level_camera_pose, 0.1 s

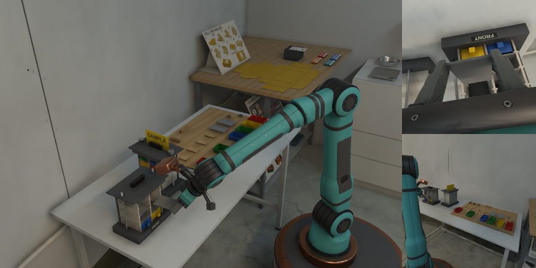R -102 918 1119, -51 82 27, -47 0 -88, 58. Base. Camera 1045, -1 48 88, 100 2 0
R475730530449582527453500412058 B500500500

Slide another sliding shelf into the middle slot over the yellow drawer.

R474729530449582527453500412049
